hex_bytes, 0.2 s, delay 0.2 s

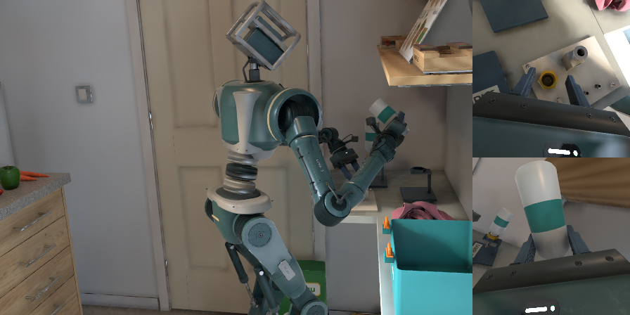R 530 353 1778, 44 -28 85, 46 -75 -48, 55. L 436 607 1956, 43 77 -48, -74 -1 -67, 59. Base. Camera 675, -2 24 97, 100 6 0

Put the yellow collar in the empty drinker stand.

6C48197F1652740B26875800800800800800800774800800800
